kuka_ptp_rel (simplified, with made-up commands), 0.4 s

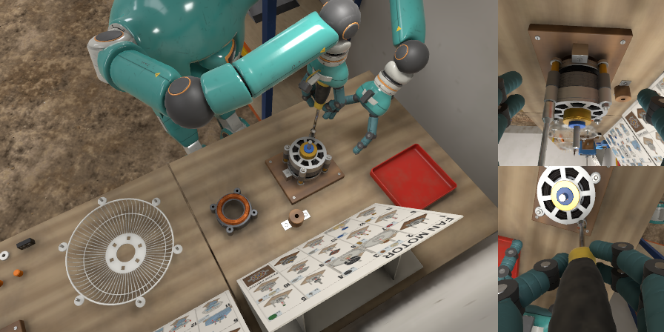R joints 132 32 -68 77 106 -103 -108, 481 55 244, 0 0 -100, -99 -10 0, 15, tips 0 -17 145, 12 15 146, -12 16 146. L joints 123 70 -98 91 -41 62 19, 533 112 126, -12 -56 -82, 97 -23 1, 105, tips 0 61 146, 12 -60 147, -12 -61 147. Torso joints 386. Base. Camera 777 -405 930, -37 29 -88, 66 75 -3

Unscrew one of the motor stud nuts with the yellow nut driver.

R: PTP_REL {A1 0.47, A2 -0.38, A3 0.50, A4 -0.44, A5 0.03, A6 -0.78, A7 -38.18}
R: GRIP(0.5)
L: PTP_REL {A1 0.05, A2 0.09, A3 -0.01, A4 0.13, A5 -0.02, A6 -0.04, A7 0.04}
L: GRIP(105.4)
